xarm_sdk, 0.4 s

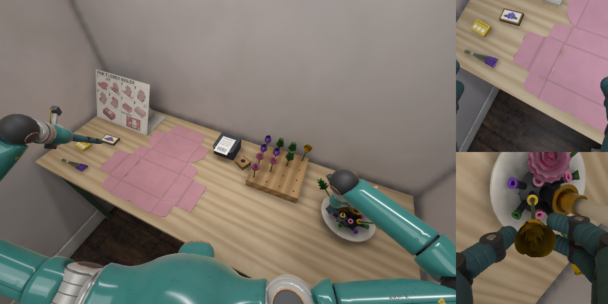R 373 -487 188, 16 -39 -91, 37 -83 42, 28, tips 0 -23 145, 12 22 146, -12 24 146. L 457 465 386, 60 23 -77, 8 -97 -23, 126, tips 0 75 145, 12 -74 147, -12 -74 147. Base. Camera 6 -117 898, 64 7 -76, 9 -100 -2
right.set_servo_cartesian([373.4, -487.5, 188.5, 155.4, 0.8, 23.9])
right.set_gripper_position(189)
right.move_thumb(0.0, -22.6, 145.3)
right.move_index(11.5, 21.5, 146.3)
right.move_middle(-11.5, 23.5, 146.3)
left.set_servo_cartesian([456.5, 465.3, 385.8, -163.2, -36.9, -5.7])
left.set_gripper_position(850)
left.move_thumb(0.0, 75.1, 145.5)
left.move_index(11.5, -74.1, 146.5)
left.move_middle(-11.5, -74.1, 146.5)
base.move(0.0, 0.0, 0.0)

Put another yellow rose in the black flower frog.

right.set_servo_cartesian([375.6, -491.6, 178.0, 155.4, 0.7, 23.9])
right.set_gripper_position(88)
right.move_thumb(0.0, -20.7, 144.8)
right.move_index(11.5, 19.8, 145.9)
right.move_middle(-11.5, 21.3, 145.8)
left.set_servo_cartesian([456.4, 465.3, 385.6, -163.2, -36.9, -5.7])
base.move(0.1, 0.1, 0.0)
